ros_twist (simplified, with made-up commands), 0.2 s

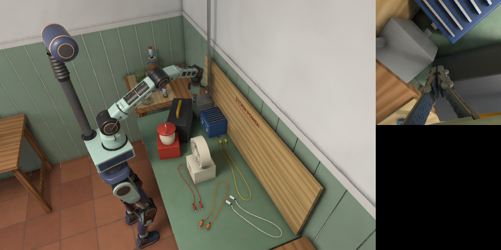R 662 138 973, 0 16 -99, -64 -76 -12, 0. Base. Camera -112 -1129 2149, 35 64 -69, 85 -53 -5

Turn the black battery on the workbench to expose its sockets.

twist: {linear: {x: 0.020, y: 0.043, z: -0.095}, angular: {x: 0.04, y: 0.00, z: 0.02}}
gripper: {position: 0.005}
cmd_vel: {linear: {x: 0.000, y: 0.000}, angular: {z: 0.00}}
